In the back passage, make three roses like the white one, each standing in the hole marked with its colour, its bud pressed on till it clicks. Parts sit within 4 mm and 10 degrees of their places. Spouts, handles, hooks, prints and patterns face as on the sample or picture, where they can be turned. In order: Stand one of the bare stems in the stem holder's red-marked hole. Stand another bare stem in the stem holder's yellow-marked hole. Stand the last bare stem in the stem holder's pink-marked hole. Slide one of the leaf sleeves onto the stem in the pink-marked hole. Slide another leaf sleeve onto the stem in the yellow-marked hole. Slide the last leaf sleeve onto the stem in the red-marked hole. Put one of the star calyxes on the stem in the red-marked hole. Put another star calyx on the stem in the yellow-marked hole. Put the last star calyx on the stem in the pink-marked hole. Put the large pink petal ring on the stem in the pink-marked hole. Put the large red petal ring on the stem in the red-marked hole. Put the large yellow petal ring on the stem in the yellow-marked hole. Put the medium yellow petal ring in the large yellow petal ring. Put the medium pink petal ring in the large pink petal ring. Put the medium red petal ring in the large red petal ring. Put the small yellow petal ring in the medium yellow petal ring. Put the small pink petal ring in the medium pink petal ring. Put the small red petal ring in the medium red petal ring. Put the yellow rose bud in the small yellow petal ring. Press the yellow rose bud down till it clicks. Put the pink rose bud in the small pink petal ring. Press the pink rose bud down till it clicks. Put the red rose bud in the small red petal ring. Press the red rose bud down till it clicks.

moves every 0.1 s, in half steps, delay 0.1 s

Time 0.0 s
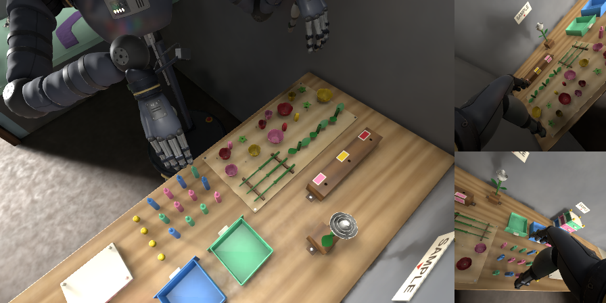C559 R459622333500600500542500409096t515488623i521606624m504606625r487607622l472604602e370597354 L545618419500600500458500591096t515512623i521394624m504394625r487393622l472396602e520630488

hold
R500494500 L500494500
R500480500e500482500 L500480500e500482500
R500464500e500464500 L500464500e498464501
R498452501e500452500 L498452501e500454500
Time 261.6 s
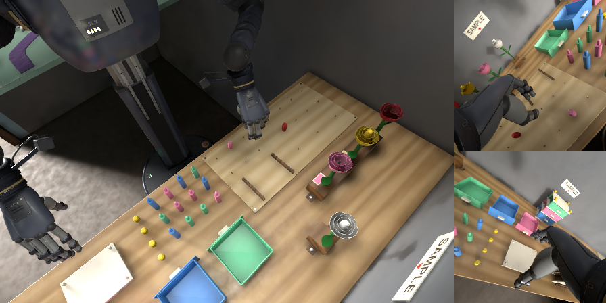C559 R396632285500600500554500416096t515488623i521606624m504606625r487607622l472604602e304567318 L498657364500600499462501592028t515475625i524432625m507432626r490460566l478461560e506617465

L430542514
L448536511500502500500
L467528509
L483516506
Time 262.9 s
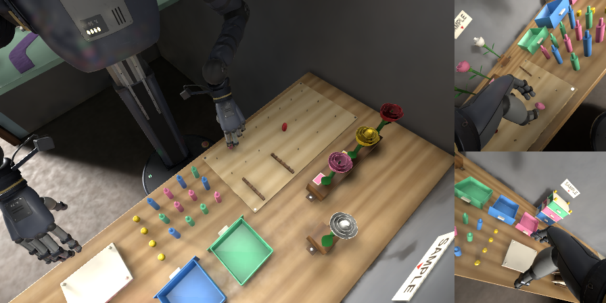C559 R396632285500600500554500416096t515488623i521606624m504606625r487607622l472604602e304567318 L485670367500600500464500593028t515475625i524432625m507432626r490460566l478461560e496623468

L500536500
L500526500
L500512500
hold
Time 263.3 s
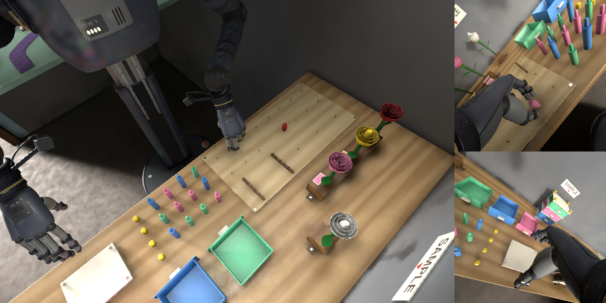C559 R396632285500600500554500416096t515488623i521606624m504606625r487607622l472604602e304567318 L485677367500600500464500593028t515475625i524432625m507432626r490460566l478461560e494623469

L500500500
hold
Lt500494500i500504500m500505500
Lt500493500
Li500505500m500506500
Lt500494500i500505500m500506500
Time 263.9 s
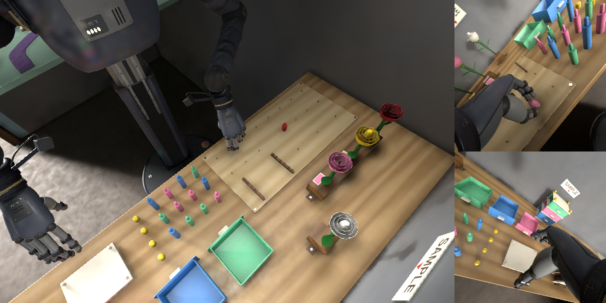C559 R396632285500600500554500416096t515488623i521606624m504606625r487607622l472604602e304567318 L485677367500600500464500593017t515469625i524436625m507436626r490460566l478461560e494623469

Lt500495500i500505500m500506500
Lt500495500i500505500m500506500
Lt500500499i500505500m500501499
Lt500494498i499501499m499503498l501500499
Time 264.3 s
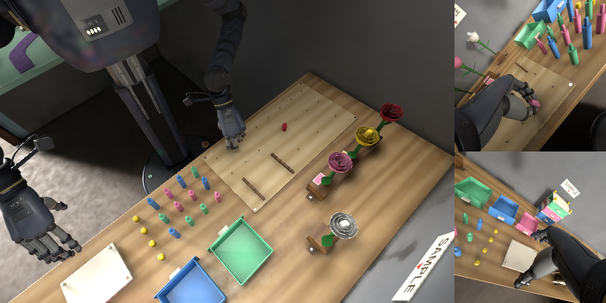C559 R396632285500600500554500416096t515488623i521606624m504606625r487607622l472604602e304567318 L485676367500600499464500593011t515467625i524440626m507441626r490460566l478461560e494623469

Lt501489497i499502499m499504498r500500498l501499498
Lt501487496i499502498m500505498r500500497l501500497
L500498500t501490497i499503499m500504498
L500484500t501492498i499504499m500505498r500500497l500500497e514494496
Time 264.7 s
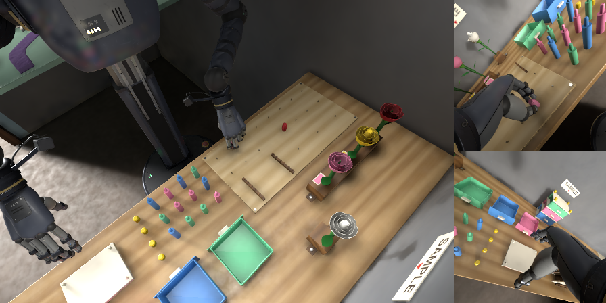C559 R396632285500600500554500416096t515488623i521606624m504606625r487607622l472604602e304567318 L485677367500600500464500593010t515465624i524439625m506440626r490460564l479461558e494623469

L502466499r500500497e518492496
L509442496l501499498
L518424492r500500497l501499498
L541422484
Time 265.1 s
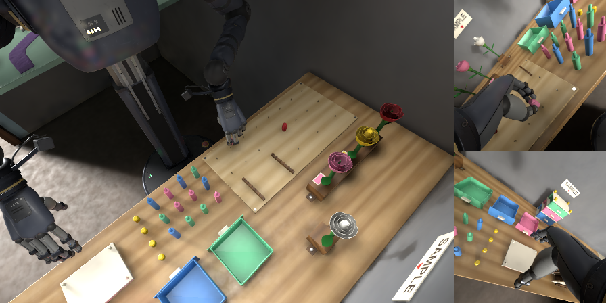C559 R396632285500600500554500416096t515488623i521606624m504606625r487607622l472604602e304567318 L487665366500600499464501593010t515465625i524440625m506441625r490460560l479460555e499621467

L564428471500498500500t500491497r500499497l500500498
L580438464500496500500
L586448461502496499500l500499498
L587452460500496500500
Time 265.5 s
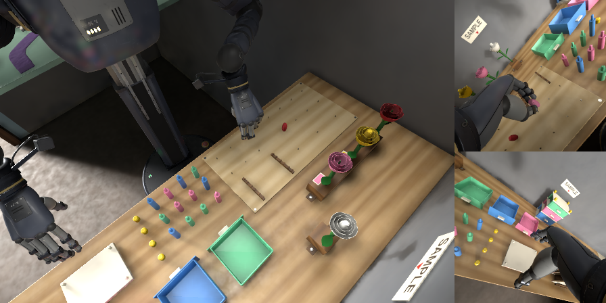C559 R396632285500600500554500416096t515488623i521606624m504606625r487607622l472604602e304567318 L503651359500600500462500592010t515465624i524440625m506441626r491459558l479460552e510617460

L588452462500496500500r499499499l500499499
L588452462500496500500
L587452460500496500500
L587452460500494500500r500499499l500499499
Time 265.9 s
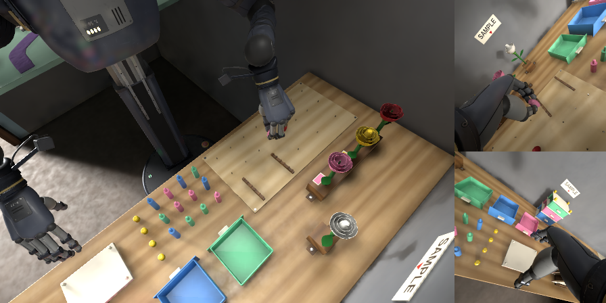C559 R396631285500600500554500416096t515488623i521606624m504606625r487607622l472604602e304567318 L522641351500600500459500591010t515465624i524440625m506441626r490458557l479459551e519612451

L587452460
L586452461499496498500
L586452463499496498500i499505498r500499500
L581458465500496500500t500489497
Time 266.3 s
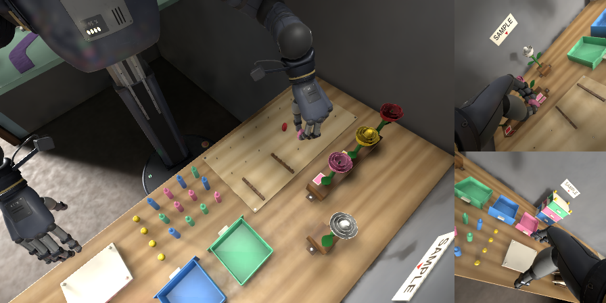C559 R396632285500600500554500416096t515488623i521606624m504606625r487607622l472604602e304567318 L541631343500600500456500590010t515465624i524440625m506441626r490458556l478458551e525608441

L573468467m500506498
L560480473t501488496
L549490478
L535496484
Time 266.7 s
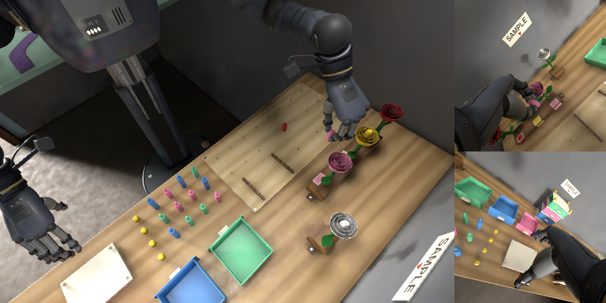C559 R396632285500600500554500416096t515488623i521606624m504606625r487607622l472604602e304567318 L555626337500600501455499589009t515465624i524440625m507440626r490457556l478458551e528604432

L524498489i499506498
L517500494
L513498494
L507500497
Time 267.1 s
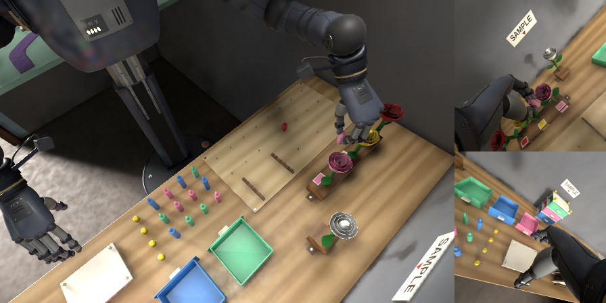C559 R396632285500600500554500416096t515488623i521606624m504606625r487607622l472604602e304567318 L559626335500600500455500589009t515465624i524440625m507440626r490457556l478458551e529603429

hold
hold
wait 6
L500500496
L498500490
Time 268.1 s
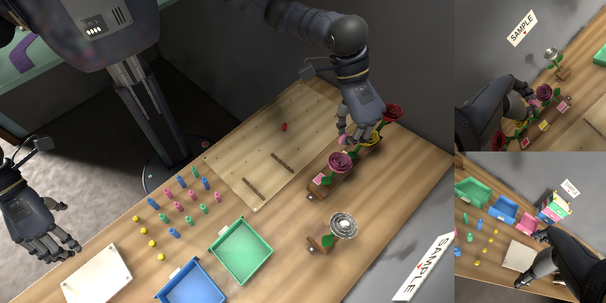C559 R396632285500600500554500416096t515488623i521606624m504606625r487607622l472604602e304567318 L559626335500600500455500589009t515465624i524440625m507440626r490457556l478458551e529603429

L495500478t501489497m499507497
L494500468
L494502463
L494504463
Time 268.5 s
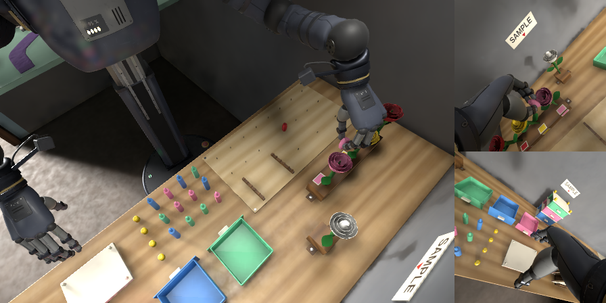C559 R396631285500600500554500416096t515488623i521606624m504606625r487607622l472604602e304567318 L559626330500600500455500589009t515465624i524440625m506441626r490457556l478458551e528603425

L496506476
L496506486
L498510496
L500514500
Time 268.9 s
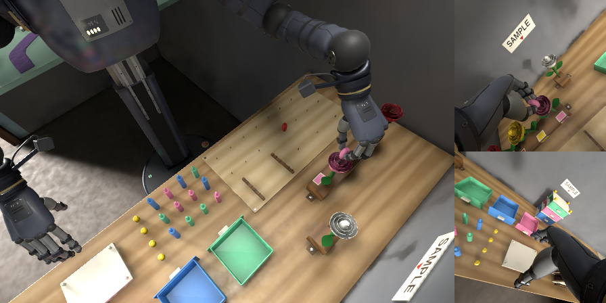C559 R396632285500600500554500416096t515488623i521606624m504606625r487607622l472604602e304567318 L558627324500600500455500589009t515465625i524440625m506441626r490457556l478458551e527604419

L500518500
L500516500
L500516500
L500516500
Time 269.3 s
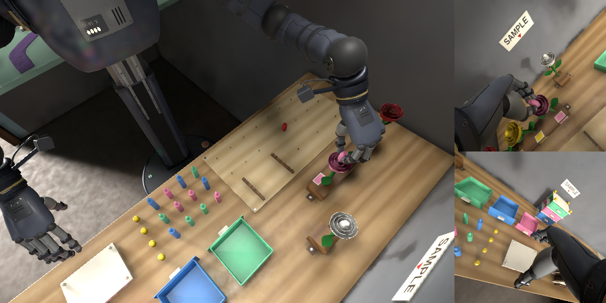C559 R396632285500600500554500416096t515488623i521606624m504606625r487607622l472604602e304567318 L558631325500600500455500589009t515465625i524440625m506441626r490457556l478458551e526605420

L500516500
L500514500
L500508500
hold
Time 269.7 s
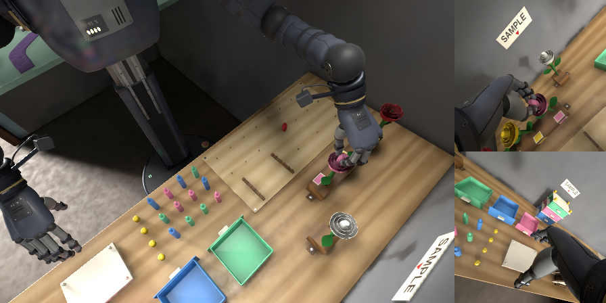C559 R396632285500600500554500416096t515488623i521606624m504606625r487607622l472604602e304567318 L558634324500600500455500589009t515465625i524440625m506441626r490457556l478458551e525606420

hold
Lt501491498i499504499m500505498
Lt500497499i500501499m500502499
Lt500501500i500499500m500499500
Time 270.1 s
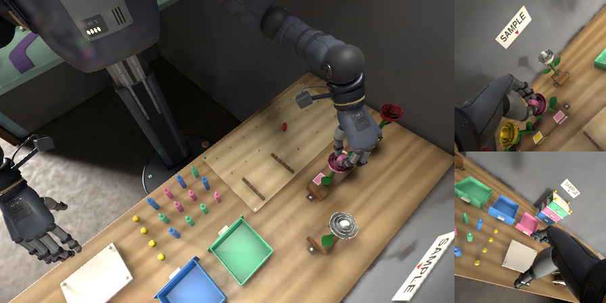C559 R396632285500600500554500416096t515488623i521606624m504606625r487607622l472604602e304567318 L558634324500600500455500589010t515465625i524440625m506441626r490457556l478458551e526606420

Lt500502500i500498500m500498500
Lt500503500i500496500m500496500
Lt500504500i500495500m500496500
Lt500505500m500496500r500501502l500502504
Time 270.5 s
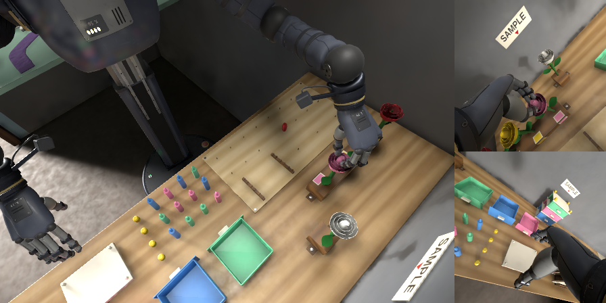C559 R396632285500600500554500416096t515488623i521606624m504606625r487607622l472604602e304567318 L558634324500600500455500589016t514468625i524437625m506438626r490457556l478458551e526606420

Li500499501r500502506l500501503
Lr500501504l501502506
Lt501500499r500501503l500501503
Lr500502503l500500503
